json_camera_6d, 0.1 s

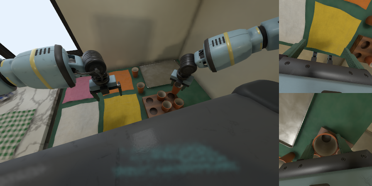R 249 -43 612, 13 42 90, 83 44 -33, 59. L -161 16 501, 0 58 81, 96 -24 17, 110. Base. Camera 606, 0 -58 -81
{"right": {"position": [0.249, -0.043, 0.612], "rotation": [0.539, -0.789, 0.294, 0.832, 0.444, -0.332], "gripper": 0.059}, "left": {"position": [-0.161, 0.016, 0.501], "rotation": [-0.292, -0.778, 0.557, 0.956, -0.237, 0.171], "gripper": 0.110}, "base": [0.000, 0.000, 0.000]}

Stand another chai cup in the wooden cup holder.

{"right": {"position": [0.232, -0.030, 0.615], "rotation": [0.488, -0.812, 0.319, 0.864, 0.399, -0.306], "gripper": 0.057}, "left": {"position": [-0.161, 0.016, 0.501], "rotation": [-0.292, -0.778, 0.557, 0.956, -0.237, 0.170], "gripper": 0.110}, "base": [0.000, 0.000, 0.000]}
